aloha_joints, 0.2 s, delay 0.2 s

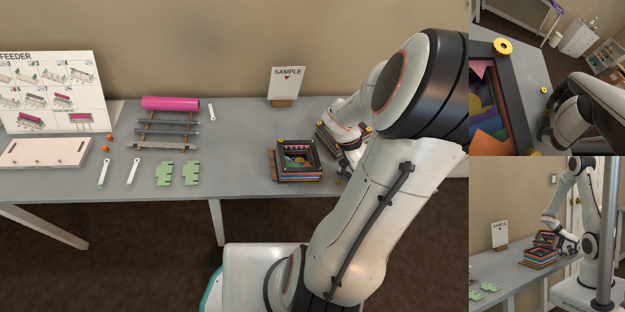R joints 19 16 125 -62 68 116, 403 -260 777, 0 0 -100, -56 -83 0, 7, tips 25 47 155, 25 88 155, 9 62 105, -14 57 94, -30 56 84. Torso joints 417. Base. Head 0 54. Camera 13 156 1473, 58 0 -81, 0 -100 0
[0.334, 0.282, 2.189, -1.079, 1.182, 2.027, 0.05, 0.025, 0.047, 0.155, 0.025, 0.088, 0.155, 0.009, 0.062, 0.105, -0.014, 0.057, 0.094, -0.030, 0.056, 0.084, 0.417, 0.000, 0.000, 0.000, -0.001, 0.949]

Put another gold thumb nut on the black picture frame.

[0.335, 0.289, 2.189, -1.076, 1.176, 2.028, 0.02, 0.024, 0.048, 0.154, 0.026, 0.085, 0.156, 0.009, 0.062, 0.105, -0.014, 0.057, 0.093, -0.030, 0.056, 0.084, 0.416, 0.000, 0.000, 0.000, -0.001, 0.948]
